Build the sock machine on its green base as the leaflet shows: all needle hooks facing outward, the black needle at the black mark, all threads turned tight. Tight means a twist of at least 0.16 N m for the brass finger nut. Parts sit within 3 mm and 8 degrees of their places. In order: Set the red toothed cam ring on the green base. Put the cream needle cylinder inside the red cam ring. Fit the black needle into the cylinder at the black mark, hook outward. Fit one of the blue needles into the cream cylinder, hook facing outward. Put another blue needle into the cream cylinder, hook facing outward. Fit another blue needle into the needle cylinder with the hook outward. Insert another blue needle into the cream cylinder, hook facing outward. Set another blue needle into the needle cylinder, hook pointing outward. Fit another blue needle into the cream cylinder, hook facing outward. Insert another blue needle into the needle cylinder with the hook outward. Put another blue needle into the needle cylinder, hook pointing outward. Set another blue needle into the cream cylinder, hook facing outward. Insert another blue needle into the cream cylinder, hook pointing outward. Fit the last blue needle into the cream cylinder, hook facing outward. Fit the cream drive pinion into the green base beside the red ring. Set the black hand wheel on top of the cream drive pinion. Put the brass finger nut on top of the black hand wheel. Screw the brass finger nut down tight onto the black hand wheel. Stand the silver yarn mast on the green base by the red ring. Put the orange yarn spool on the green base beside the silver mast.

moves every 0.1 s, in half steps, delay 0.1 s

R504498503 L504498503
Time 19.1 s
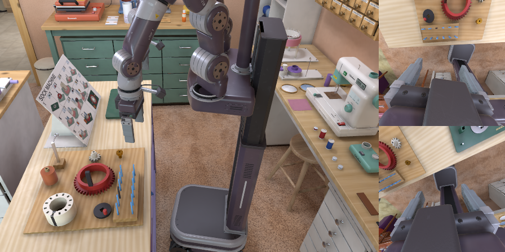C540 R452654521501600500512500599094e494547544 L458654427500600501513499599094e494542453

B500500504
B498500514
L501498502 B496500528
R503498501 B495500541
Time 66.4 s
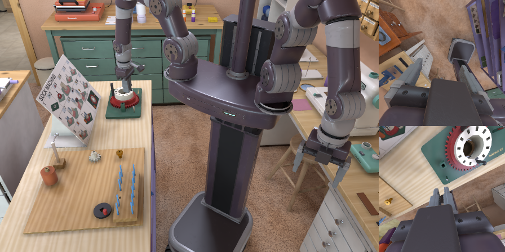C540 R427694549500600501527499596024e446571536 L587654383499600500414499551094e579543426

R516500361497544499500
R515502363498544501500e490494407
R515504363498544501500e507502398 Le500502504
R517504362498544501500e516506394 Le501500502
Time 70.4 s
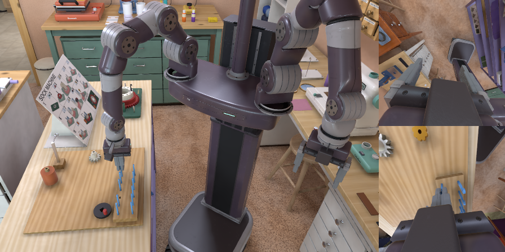C540 R437716445500600500599500512004e448591457 L587654383499600500414499551094e579543426

R501494502
R501486502
R501472502
R501460502
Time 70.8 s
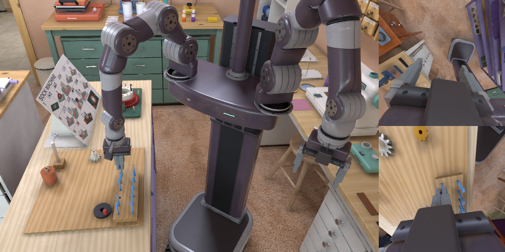C540 R437714444500600500599500512004e449590457 L587654382499600500414499551094e579543426

R496452515500498500500
R490450538500496500500
R485454572502494499500
R477460603502490499500
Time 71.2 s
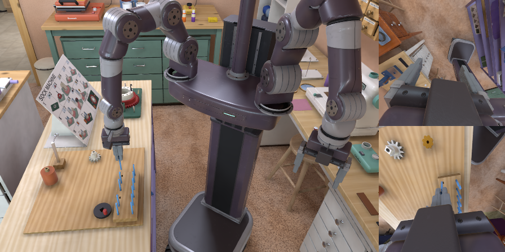C540 R436704449500600499599500514004e450581462 L587654382499600500414499551094e579543426

R474466622502488499500
R473472630503488501500
R474478631503488501500
R474480631502486499500e486482598 Le500498500
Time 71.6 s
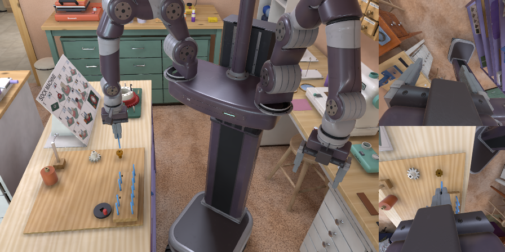C540 R431697474500600499597501522004e445573479 L587654383499600500414499551094e579543426

R474482631502486499500
R474482631503486501500
R475484633504488500500
R475486633504488500500
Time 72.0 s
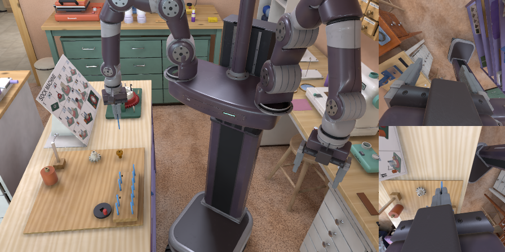C540 R425694501500600498595501532004e444570500 L587654383499600500414499551094e579543426

R475486633504486500500
R474486631503486501500
R475488633502488499500
R475490633504488498500
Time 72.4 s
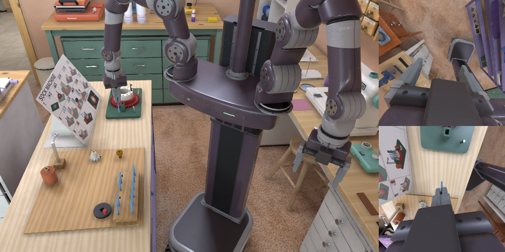C540 R420691528499600498591501541004e444569519 L587654383499600500414499551094e579543426

R474490631504486500500
R474490631504486500500
R474494631502488499500
R474496631502488499500
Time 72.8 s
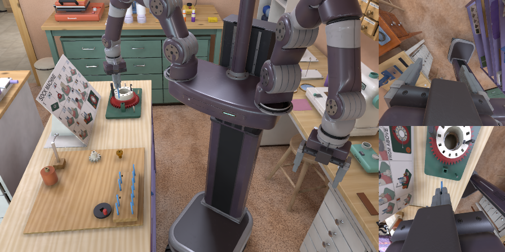C540 R414689555500600499587501550004e445572534 L587654383499600500414499551094e579543426

R475500629503486501500
R476506628503486501500
R479514611503488501500
R484526584503492501500
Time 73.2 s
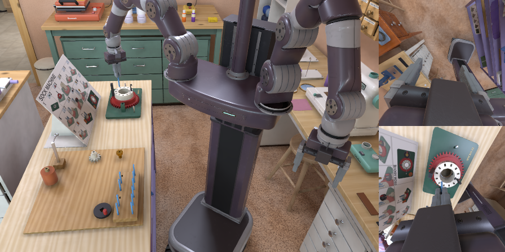C540 R409689582500600498582501558004e444582548 L587654383499600500414499551094e579543426

R490530552
R497530521503498501500
R499522503
R501510497
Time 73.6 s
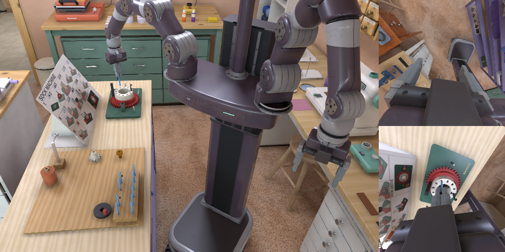C540 R407695591500600499580500560004e443592555 L587654383499600500414499551094e579543426

hold
hold
hold
hold
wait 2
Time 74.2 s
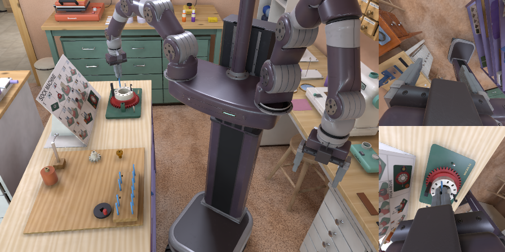C540 R407696591500600500580500560004e443593555 L587654383499600500414499551094e579543426

R502498495
hold
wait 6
R502500499
R502502499
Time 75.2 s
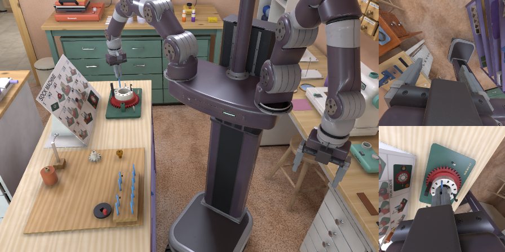C540 R407696591500600500580500560004e443592555 L587654383499600500414499551094e579543426

R502506499
R500508500
R500510500
R501510497
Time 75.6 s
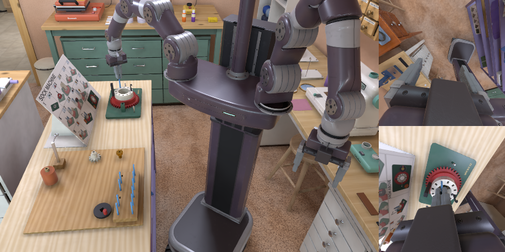C540 R407698591500600500580500560004e442594555 L587654383499600500414499551094e579543426

R503510496
R501510497
R502510499
R502510499
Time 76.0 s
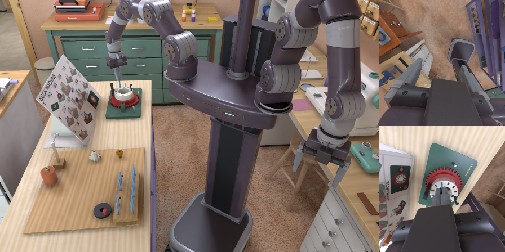C540 R407700591500600500580500560004e442596555 L587654383499600500414499551094e579543426

R502510499
R501508497
R501508497
R501510497
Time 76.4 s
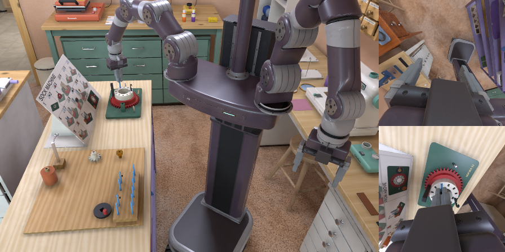C540 R407703591500600500580500560004e442598556 L587654383499600500414499551094e579543426

R502510499
R502510499
R502510499
R501510497
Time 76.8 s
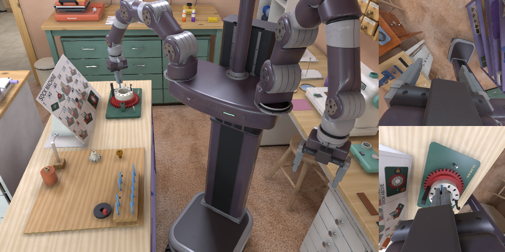C540 R407705591500600500580500560004e441600556 L587654383499600500414499551094e579543426

R501508497
R501506497
hold
hold
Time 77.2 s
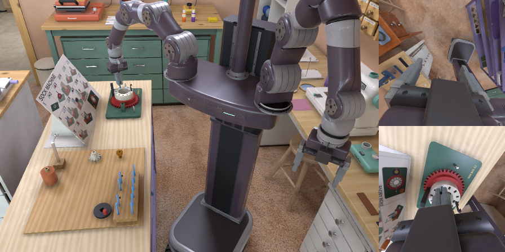C540 R407707591500600500580500560004e441601556 L587654383499600500414499551094e579542426

hold
R502502499500500500510
R502502499500500500506
hold
hold
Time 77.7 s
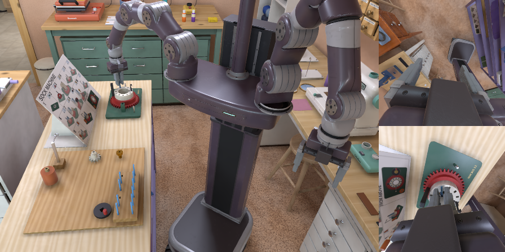C540 R407707591500600500580500560010e441601556 L587654383499600500414499551094e579543426

R501494497
R503484496
R502470499
R502458499
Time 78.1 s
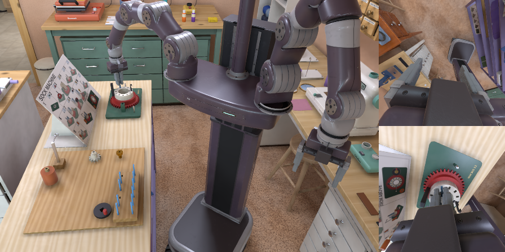C540 R407707591500600500580500560010e441600556 L587654383499600500414499551094e579543426

R505454484500502500500
R512454461500504500500
R521462429500506500500
R531472400499510498500
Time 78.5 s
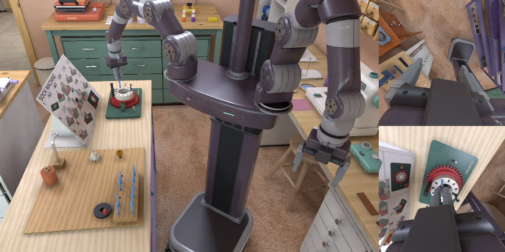C540 R408698587500600500581500559010e443591553 L587654383499600500414499551094e579543426

R536480379499512498500
R539486371499514498500
R540492369498514501500
R539496371498512501500
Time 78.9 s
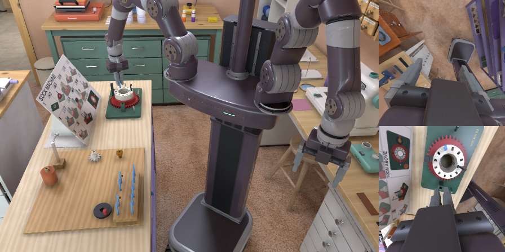C540 R414693564500600501585499552010e444578541 L587654383499600500414499551094e579542426

R540498373497512499514
R541500370497514499500
R541502370497514499500
R539502371497512499500
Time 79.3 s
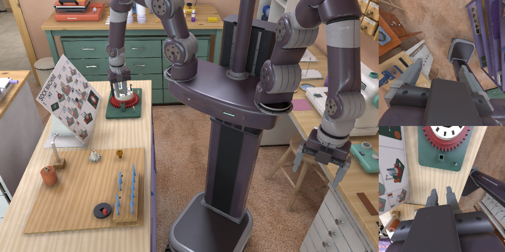C540 R422693537500600501590500544024e445571526 L587654383499600500414499551094e579542426

R539504371497512499500
R541504370497514499500
R541506370497514499500
R541506370497512499500e524504403 Le500498500
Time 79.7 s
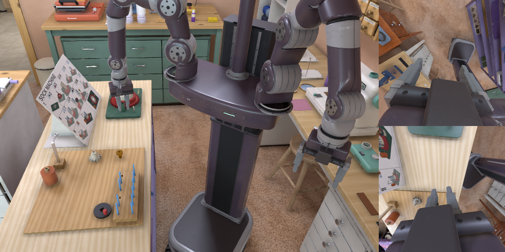C540 R430694511500600501594500535024e445569509 L587654383499600500414499551094e579542426

R541508370498512501500e540510404 Le500498500
R541508370498514501500e543512407 Le500498500
R541510370497514499500
R542512370497514499500
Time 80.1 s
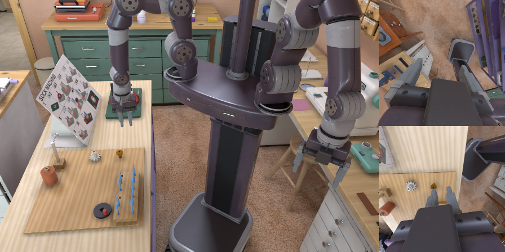C540 R438696484500600502597500526024e452571489 L587654383499600500414499551094e579542426

R543518371496514500500
R541524375496512500500
R535530391496510497500
R528536417496508497500
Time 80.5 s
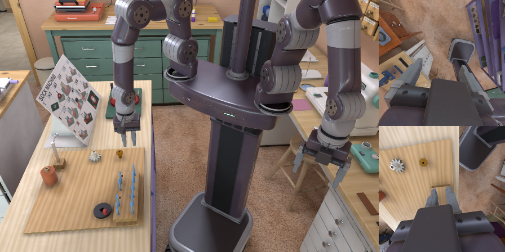C540 R446699458499600502599501517024e458575469 L587654382499600500414499551094e579542426

R519536448496506500500
R510532479
R503524496
hold
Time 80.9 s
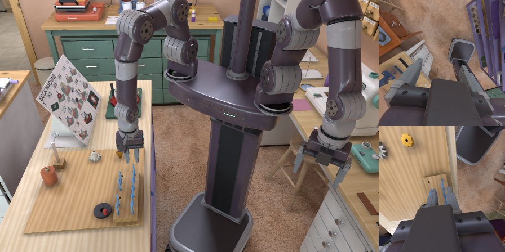C540 R450707446499600501599500512024e460582460 L587654382499600500414499552094e579542426

R501502502
hold
hold
hold
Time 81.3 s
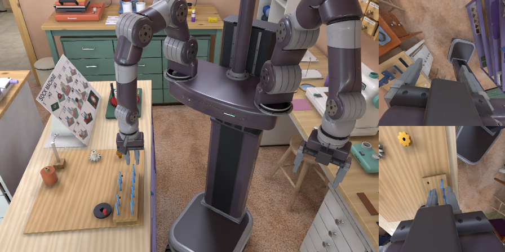C540 R450708446500600500599500512024e460584459 L587654382499600500414499551094e579542426

hold
hold
R500498504
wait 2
R499500503
hold
R499502503
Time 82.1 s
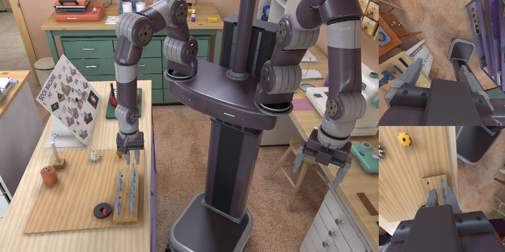C540 R450708446500600500599500512024e459584460 L587654382499600500414499551094e579542426

R501516502
R501532502
R501534502
R501526502
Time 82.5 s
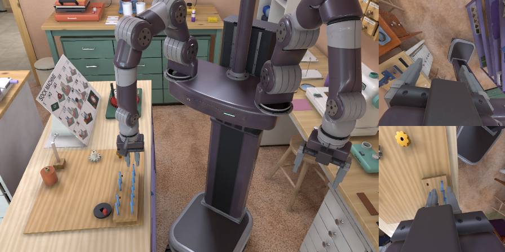C540 R450712446500600500599500512024e458587458 L587654382499600500414499551094e579542426

R501514502
R501504502500498500476
hold
hold
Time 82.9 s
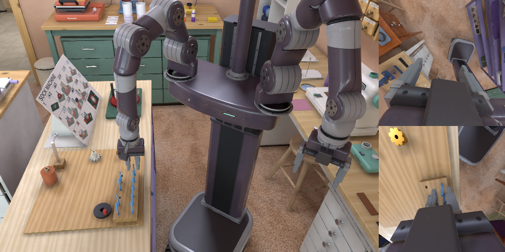C540 R450716446500600500599500513015e458591457 L587654382499600500414499551094e579542426

hold
R501496502
R501490502
R501480502
R499466503
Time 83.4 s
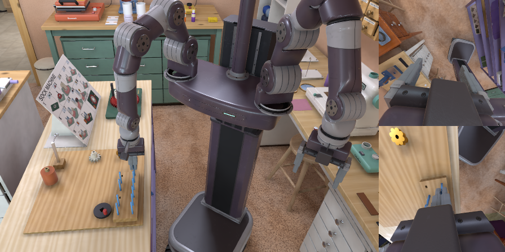C540 R450715446500600500599500513004e458590457 L587654382499600500414499551094e579542426

R498456505
R493450526499496498500
R484452553499490498500
R471456586500482500500
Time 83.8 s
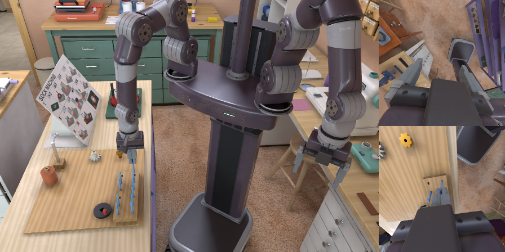C540 R449706448500600500599500514004e459582461 L587654382499600500414499551094e579542426

R463464610503478501500
R458470623503476501500
R458474628502474499500e469474591
R458478626502474499500e479482597
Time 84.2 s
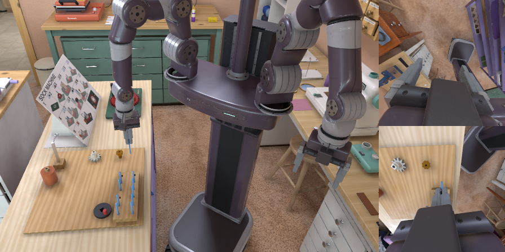C540 R442698468500600499596501529004e453573477 L587654383499600500414499551094e579542426

R458480628503474501500
R461484629504474500500
R459484630504472500500
R459486630504474500500
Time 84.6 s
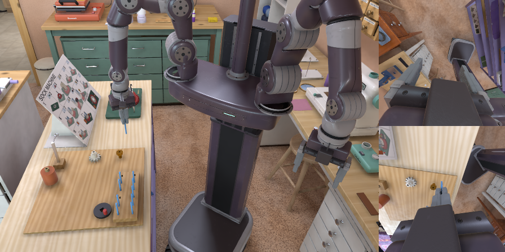C540 R434694494500600498589501546004e450570497 L587654383499600500414499551094e579542426

R459486630504474500500
R458486628504474500500
R460486627504474500500
R460488627503474501500
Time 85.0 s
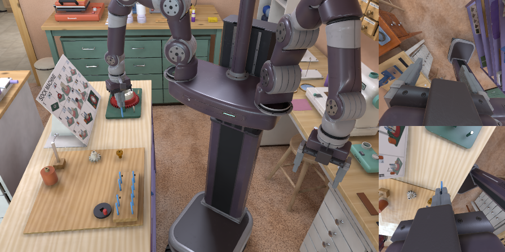C540 R425691520500600499578501563004e448569515 L587654383499600500414499551094e579542426

R459490630503474501500
R459492630504474498500
R460492627504474498500
R459494625503474501500
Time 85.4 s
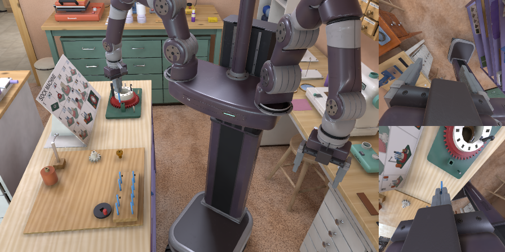C540 R417689546500600499565501576004e447572530 L587654383499600500414499551094e579542426

R459498625503474501500
R461504624503474501500
R463510619503474501500
R470520593503480501500
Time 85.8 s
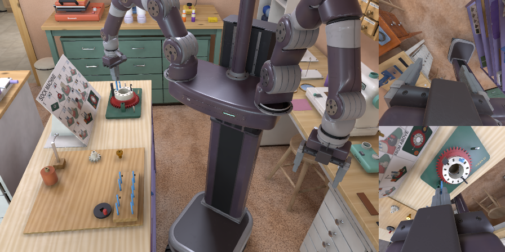C540 R408688572500600499549501587004e444581543 L587654383499600500414499551094e579542426

R481528565504486500500
R492530533
R498526510
R502516499
